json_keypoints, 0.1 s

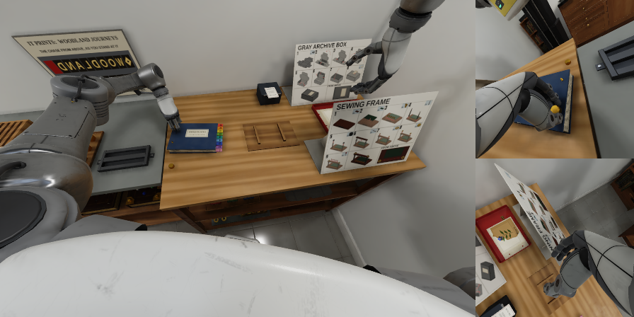R 666 -275 1236, 54 36 -76, -53 -55 -64, 60, tips 12 13 134, 25 88 135, 7 89 136, -11 89 131. L 625 412 932, 1 0 -100, 74 67 1, 15, tips 16 -35 134, 25 -65 134, 6 -68 135, -11 -45 62. Base. Head 9 57. Camera 125 11 1512, 53 9 -84, 16 -99 0
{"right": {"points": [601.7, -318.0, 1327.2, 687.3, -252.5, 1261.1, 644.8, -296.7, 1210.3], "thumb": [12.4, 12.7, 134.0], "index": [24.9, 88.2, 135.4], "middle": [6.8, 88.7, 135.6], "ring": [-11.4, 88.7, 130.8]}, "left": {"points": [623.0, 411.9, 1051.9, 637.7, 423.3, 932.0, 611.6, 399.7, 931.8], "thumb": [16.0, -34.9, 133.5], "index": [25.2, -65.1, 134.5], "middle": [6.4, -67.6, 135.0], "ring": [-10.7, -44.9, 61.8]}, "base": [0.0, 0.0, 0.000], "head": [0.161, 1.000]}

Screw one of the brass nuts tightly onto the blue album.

{"right": {"points": [602.0, -318.2, 1327.1, 687.4, -252.8, 1260.8, 645.1, -296.7, 1210.3], "thumb": [12.0, 12.8, 133.9], "index": [24.8, 88.2, 135.4], "middle": [6.8, 88.3, 135.6], "ring": [-11.4, 88.3, 130.6]}, "left": {"points": [625.8, 407.9, 1050.6, 637.4, 412.2, 930.7, 614.8, 405.7, 930.6], "thumb": [15.0, -36.0, 133.5], "index": [25.2, -66.1, 135.5], "middle": [7.1, -65.4, 134.6], "ring": [-10.7, -44.9, 63.8]}, "base": [0.0, -0.1, -0.001]}
